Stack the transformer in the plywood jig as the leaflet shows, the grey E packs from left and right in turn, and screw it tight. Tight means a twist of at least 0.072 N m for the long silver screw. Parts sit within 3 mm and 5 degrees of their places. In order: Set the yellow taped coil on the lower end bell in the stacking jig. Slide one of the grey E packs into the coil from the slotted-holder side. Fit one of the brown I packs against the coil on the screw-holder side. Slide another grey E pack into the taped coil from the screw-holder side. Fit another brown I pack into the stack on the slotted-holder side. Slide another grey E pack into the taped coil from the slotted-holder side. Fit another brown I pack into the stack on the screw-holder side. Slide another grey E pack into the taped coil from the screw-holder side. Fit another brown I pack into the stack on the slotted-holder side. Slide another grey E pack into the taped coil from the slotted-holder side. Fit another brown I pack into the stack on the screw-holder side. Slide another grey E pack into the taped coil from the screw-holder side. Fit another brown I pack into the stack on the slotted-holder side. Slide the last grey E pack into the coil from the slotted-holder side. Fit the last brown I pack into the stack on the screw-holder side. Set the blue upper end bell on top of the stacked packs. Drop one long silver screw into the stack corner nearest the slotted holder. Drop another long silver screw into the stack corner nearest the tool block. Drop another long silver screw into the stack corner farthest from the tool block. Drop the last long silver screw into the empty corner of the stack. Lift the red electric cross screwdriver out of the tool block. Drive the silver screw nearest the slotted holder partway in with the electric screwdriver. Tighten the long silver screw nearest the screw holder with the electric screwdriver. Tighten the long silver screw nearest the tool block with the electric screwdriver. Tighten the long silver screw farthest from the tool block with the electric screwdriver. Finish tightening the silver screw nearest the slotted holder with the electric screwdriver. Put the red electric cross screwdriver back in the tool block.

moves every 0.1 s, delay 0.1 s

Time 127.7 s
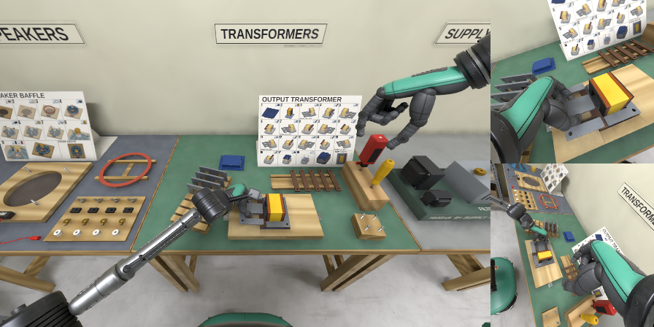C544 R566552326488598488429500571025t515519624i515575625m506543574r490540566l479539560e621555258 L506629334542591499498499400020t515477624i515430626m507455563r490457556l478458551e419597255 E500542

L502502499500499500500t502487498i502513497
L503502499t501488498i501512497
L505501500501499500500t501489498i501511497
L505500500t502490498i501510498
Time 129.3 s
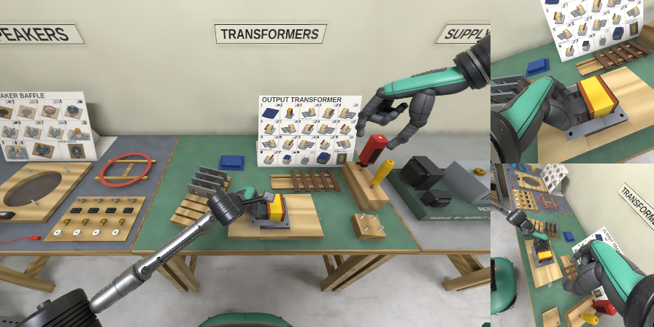C544 R566552326488598488429500571025t515519624i515575625m506543574r490540566l479539560e622555258 L514630334542591500500500400020t514478625i515429626m507455563r490457556l478458551e426599257 E500542

L504499499500499499500
L503500499
L501499500500500500500
hold
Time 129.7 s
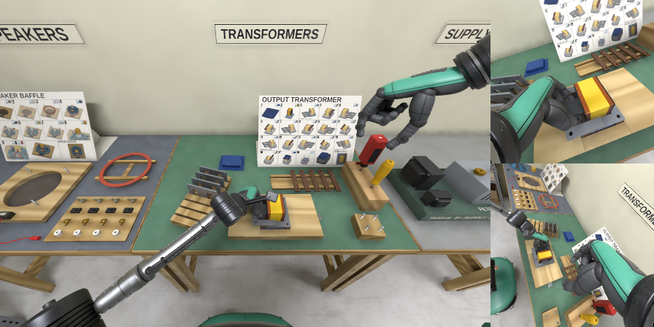C544 R566552326488598488429500571025t515519624i515575625m506543574r490540566l479539560e621555258 L516630334543590500501500400020t515478625i514429626m507455563r490457556l478458551e427599257 E500542

L500499500
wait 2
L500500500t500495499i501505499
Lt500501500i500501500
Li500499500
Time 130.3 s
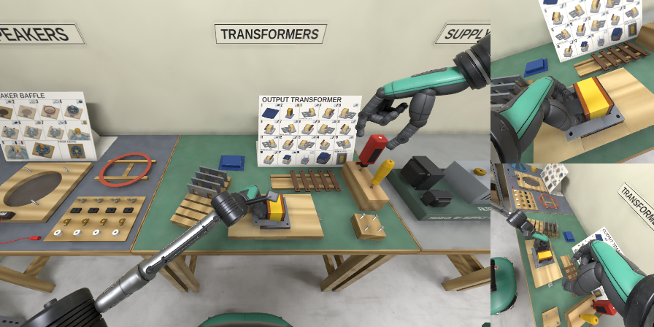C544 R566552326488598488429500571025t515519624i515575625m506543574r490540566l479539560e622555258 L516630334543590500501500400021t515478625i514429626m507455563r490457556l478458551e428599257 E500542

Lt500502500i500498500
Lt500502500i500497500
Lt500503500i500497500
Lt500504500i500497500
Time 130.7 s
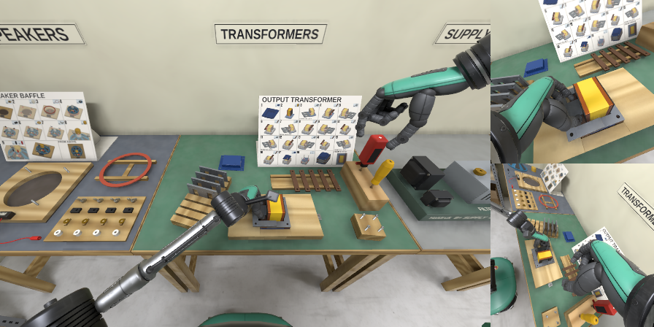C544 R566552326488598488429500571025t515519624i515575625m506543574r490540566l479539560e621555258 L516630334543590500501500400024t515480625i514426626m507455563r490457556l478458551e428599257 E500542

Lt500504500
Lt500504500
hold
hold
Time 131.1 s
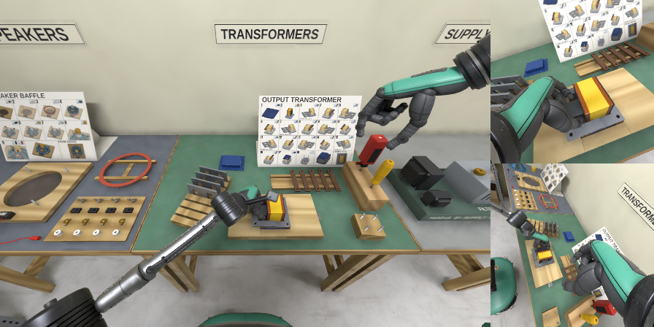C544 R566552326488598488429500571025t515519624i515575625m506543574r490540566l479539560e622555258 L516630334543590500501500400030t515484625i514424626m507455563r490457556l478458551e428599257 E500542

Li500499500
L500499500
L500497500t501500500
L498495499t500499500
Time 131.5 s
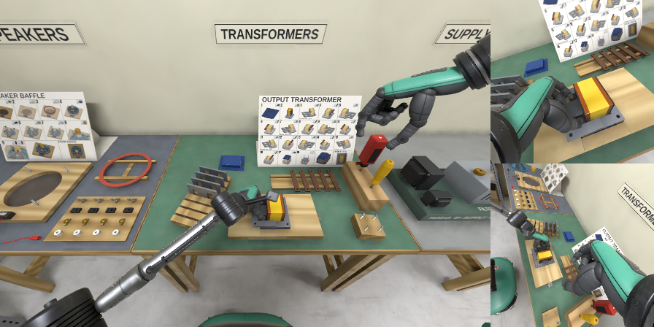C544 R566552326488598488429500571025t515519624i515575625m506543574r490540566l479539560e621555258 L516630334543590500501500400030t515485625i514424626m507455563r490457556l478458551e428599257 E500542

L496494497500502500500t500498500m500501504r500501502l500501502
L490495493500504500500t500497500i501501500m500502507r500502506l500502505
L485496489500506500500m500502507r500501505l500501504
L480500488500507500500m499500506r500501503
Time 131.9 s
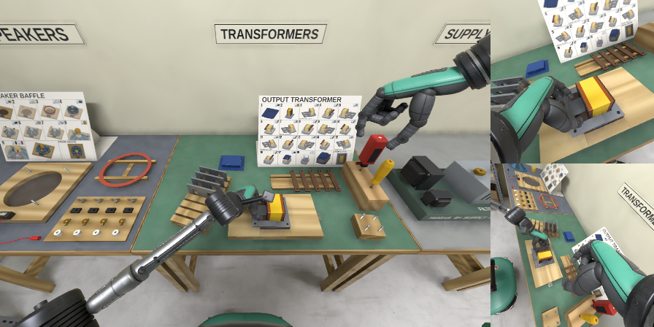C544 R566552326488598488429500571025t515519624i515575625m506543574r490540566l479539560e621555258 L512628331542591498495500400027t515482625i515424626m507457569r490459561l478460555e422598256 E500542

L479504489500507500500m499500505r500500502l500500502
L482506492500505500500r500500502
L487508495500503500500m500500502r500500502
L492508497r500500502l501500502
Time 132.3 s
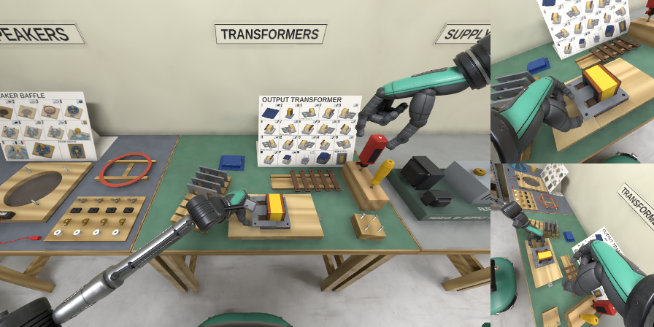C544 R566552326488598488429500571025t515519624i515575625m506543574r490540566l479539560e622555258 L504630328542591495488501401026t516482625i515424626m506457574r490459563l478460557e414595252 E500542

L497506499i499501500r500500502
L500503500r500500502
Li500501500l500500501
L500500500r500501501
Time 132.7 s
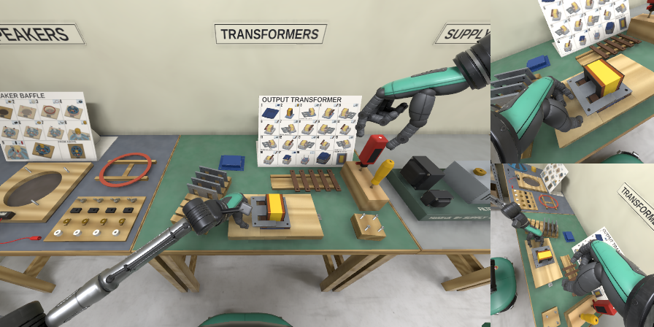C544 R566552326488598488429500571025t515519624i515575625m506543574r490540566l479539560e622555258 L504632327542591495488500401026t516482625i515425626m506457574r490460566l478460559e413595252 E500542

Ll500501501
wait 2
L501500500
L502500500
L504499500
L505499500
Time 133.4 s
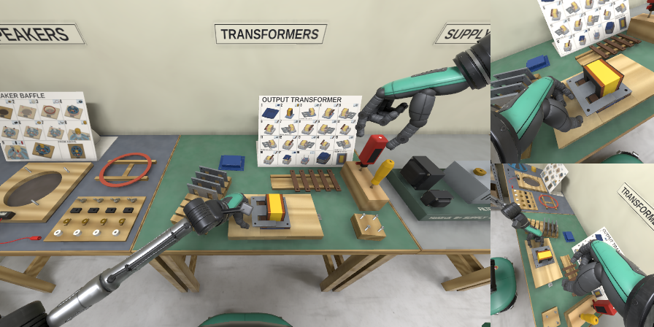C544 R566552326488598488429500571025t515519624i515575625m506543574r490540566l479539560e622555258 L504632327542591495488500401026t516482625i515425626m506457574r490460566l478461560e414595252 E500542

L506500500500501499500
L506500500
L506499500
L506499500i500500499
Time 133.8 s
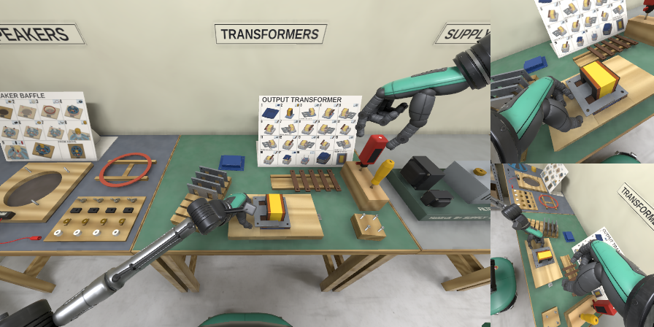C544 R566552326488598488429500571025t515519624i515575625m506543574r490540566l479539560e622555258 L507632327543590495487500401026t516482625i515425626m506457574r490460566l478461560e415596253 E500542

L506500500
L506500500
L506500500
L506500500
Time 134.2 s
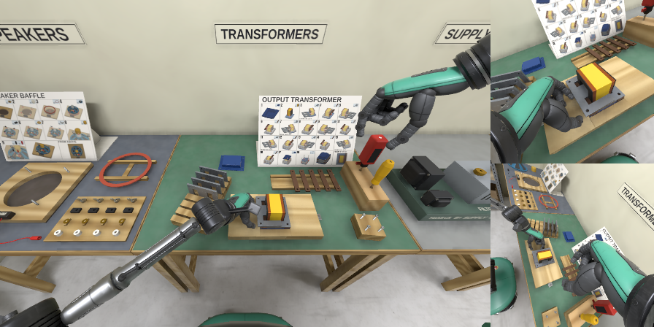C544 R566552326488598488429500571025t515519624i515575625m506543574r490540566l479539560e622555258 L509632328543590495487500401026t516482625i515425625m506457574r490460566l478461560e418597253 E500542

L506499499
L505499499i500500501e502500504
L503500500
L502500501
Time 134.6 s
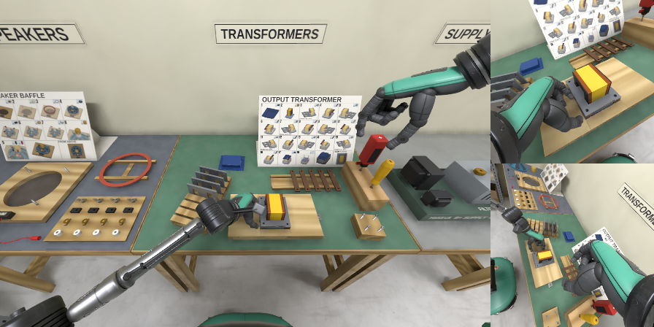C544 R566552326488598488429500571025t515519624i515575625m506543574r490540566l479539560e621555258 L511632327543590495487500401026t516482625i515425626m506457574r490460566l478461560e419597254 E500542

hold
hold
hold
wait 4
R499505502501499500500t500503500i500496500 L499499499
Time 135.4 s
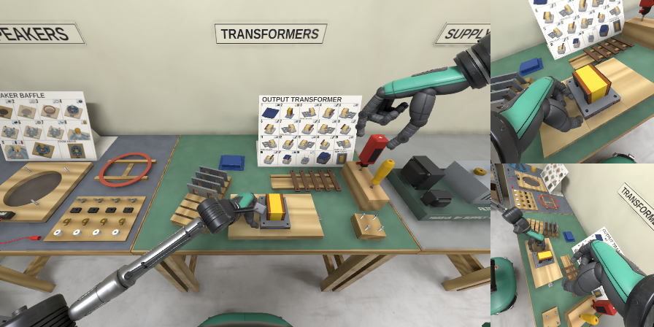C544 R566552326488598488429500571025t515519624i515575625m506543574r490540566l479539560e622555258 L512632327543590495487500401026t516482625i515425626m506457574r490460566l478461560e419597254 E500542

R498511506501497499500t500504500i500495500 L497497499
R496521511502494499500t500504500i500495500 L494492500
R494530516504491499500t500504500i500495500 L491484501499500500500
R492539520505489498500i500496500 L491472501
